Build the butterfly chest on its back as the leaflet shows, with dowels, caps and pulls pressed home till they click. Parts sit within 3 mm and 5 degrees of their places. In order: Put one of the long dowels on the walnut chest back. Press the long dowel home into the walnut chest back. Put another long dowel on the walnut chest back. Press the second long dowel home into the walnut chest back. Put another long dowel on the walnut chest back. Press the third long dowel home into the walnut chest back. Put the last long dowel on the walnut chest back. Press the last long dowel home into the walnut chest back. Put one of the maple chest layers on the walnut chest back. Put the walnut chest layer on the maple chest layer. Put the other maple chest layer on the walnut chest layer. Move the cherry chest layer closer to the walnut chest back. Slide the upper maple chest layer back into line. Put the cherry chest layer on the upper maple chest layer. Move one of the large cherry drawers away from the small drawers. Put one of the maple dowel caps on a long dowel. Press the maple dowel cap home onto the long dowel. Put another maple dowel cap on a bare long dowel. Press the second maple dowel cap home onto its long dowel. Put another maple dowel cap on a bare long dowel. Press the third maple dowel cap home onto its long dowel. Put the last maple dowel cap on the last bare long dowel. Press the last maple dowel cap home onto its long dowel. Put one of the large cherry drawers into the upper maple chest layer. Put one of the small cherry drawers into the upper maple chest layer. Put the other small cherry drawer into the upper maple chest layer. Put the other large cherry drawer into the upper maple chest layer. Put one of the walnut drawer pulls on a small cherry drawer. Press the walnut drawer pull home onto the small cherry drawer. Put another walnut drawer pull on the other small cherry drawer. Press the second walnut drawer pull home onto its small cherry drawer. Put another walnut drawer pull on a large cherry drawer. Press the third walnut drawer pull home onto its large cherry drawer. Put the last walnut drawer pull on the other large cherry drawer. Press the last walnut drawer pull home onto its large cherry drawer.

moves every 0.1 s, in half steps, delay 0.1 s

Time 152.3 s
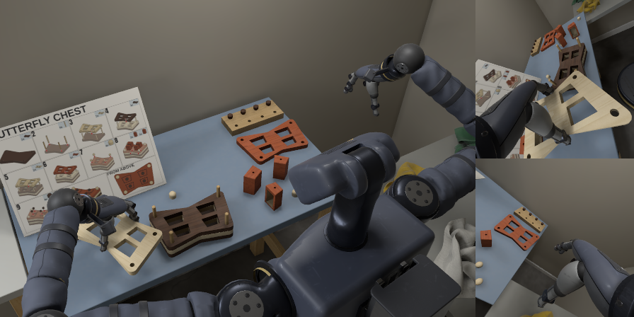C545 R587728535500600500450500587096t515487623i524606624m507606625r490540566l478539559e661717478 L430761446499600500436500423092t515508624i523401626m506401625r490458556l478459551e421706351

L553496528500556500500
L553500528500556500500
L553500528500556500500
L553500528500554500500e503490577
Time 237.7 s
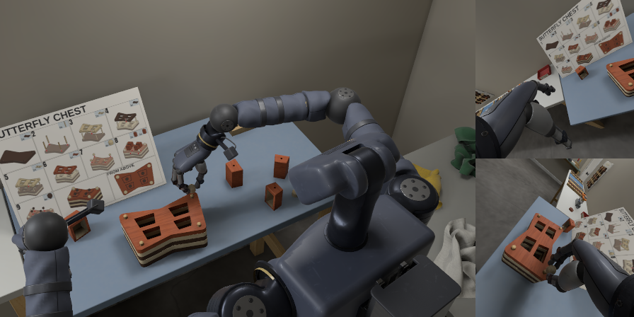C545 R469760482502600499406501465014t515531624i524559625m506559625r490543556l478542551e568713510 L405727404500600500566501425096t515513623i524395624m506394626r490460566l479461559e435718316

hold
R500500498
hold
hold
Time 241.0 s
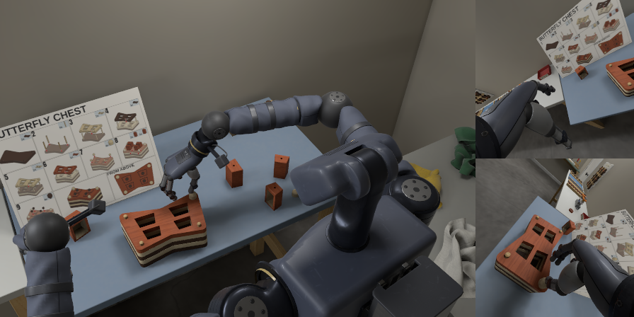C545 R463762479500600500406500465032t515523624i523571625m506570625r490541565l478539560e562714508 L405727403499600501566501425096t515513623i524395624m506394626r490460566l479461559e435718316

hold
hold
R501502504t500498502i500501500m500501500
R505476505500498500500
R518462509498490502500t501497501
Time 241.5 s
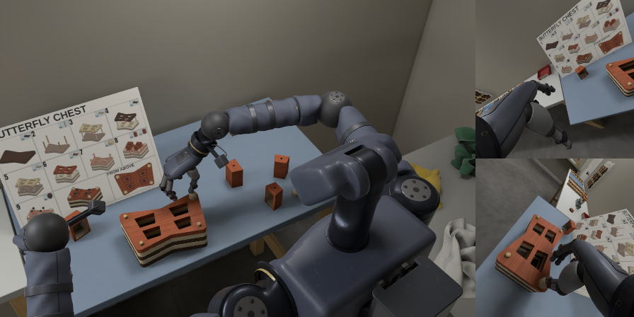C545 R463762479501600500406502465033t514523625i523571625m506571625r490540566l478539560e562713508 L405728404500600501566501425096t515513623i524395624m506394626r490460566l479461559e435718316

R539462514498480502500t501500500
R566478521500472502500t500501499e556506519
R588494528500466502500e575510522
R597506533500462500500
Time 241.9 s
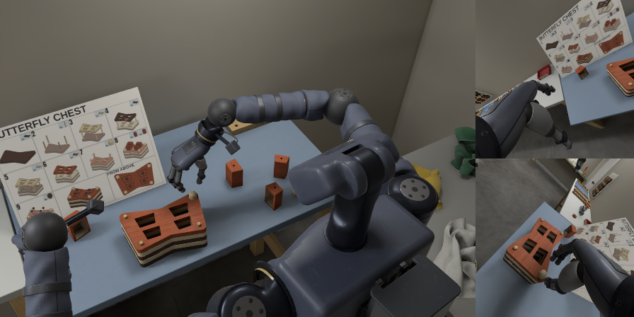C545 R473755483500600501413500450034t515522625i523572626m506571625r490540566l478539560e573714511 L405727404500600501566501425096t515513623i524395624m506394626r490460566l479461559e435718316

R599512534500462498500
R599514532500462498500
R599516532500460498500
R599516532500460498500e569514503
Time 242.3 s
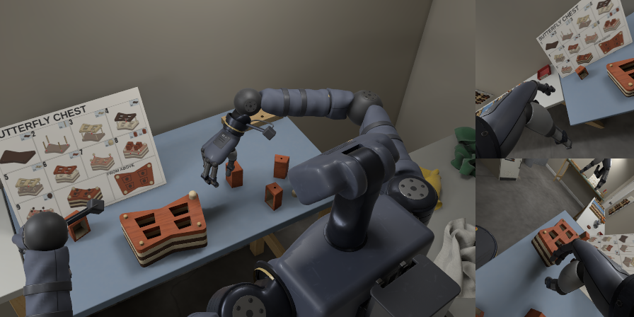C545 R494758490500600501430500428034t515522624i523572626m506571625r490540566l478539560e589719514 L405727404500600500566501425096t515513623i524395624m506394626r490460566l479461559e435718316

R599518532498460498500
R599518534500460498500
R599518534500460498500
R599518534500460498500
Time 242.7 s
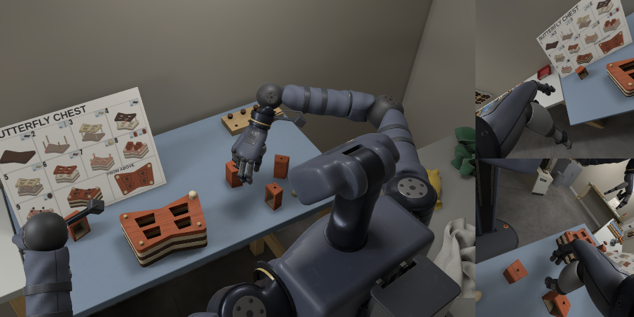C545 R516761497499600501454500411034t515522624i523572626m506571625r490540566l478539560e603722513 L405727404500600500566501425096t515513623i524395624m506394626r490460566l479461559e435718316

R601520532500460498500e555502491
R599522532500460498500e553500489
R597528533500462498500e551504488
R590538532500462498500e544512487
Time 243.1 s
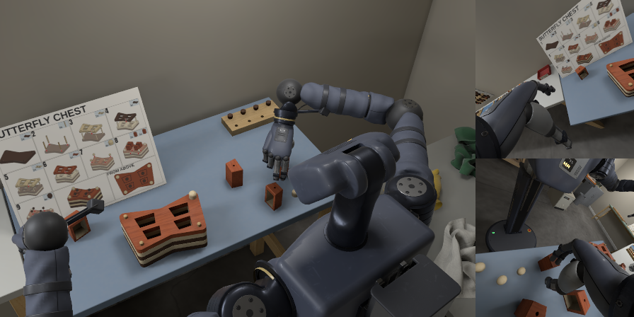C545 R537766504499600500482500402034t515522624i523572626m506571625r490540566l478539560e614724511 L405727404500600501566501425096t515513623i524395624m506394626r490460566l479461559e435718316

R580544527500464498500e537512488
R558550519500470498500e519512493
R534550511502476498500
R513530504
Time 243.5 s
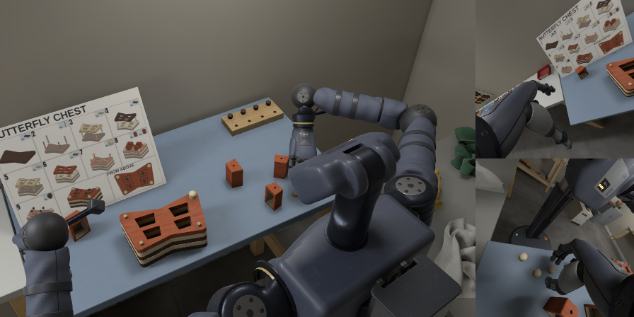C545 R552775509499600500506500400034t515522624i523572626m506571625r490540566l478539560e620726509 L405727404500600500566501425096t515513623i524395624m506394626r490460566l479461559e435718316

R502510502
R500500500500500500500
R500500500
hold
hold
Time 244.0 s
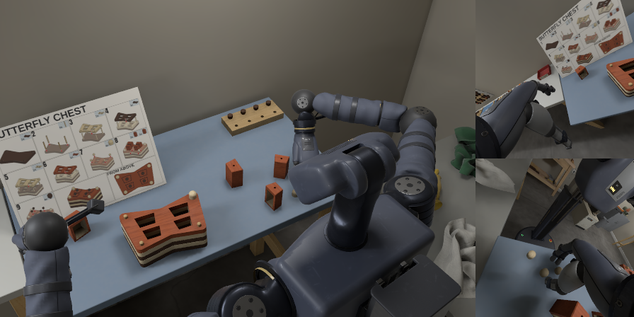C545 R553778509500600500510500400034t515522624i523572626m506571625r490540566l478539560e620727509 L405727404500600500566501425096t515513623i524395624m506394626r490460566l479461559e435718316

hold
R500514502
R500526502500498500500
R500532502
R500528502
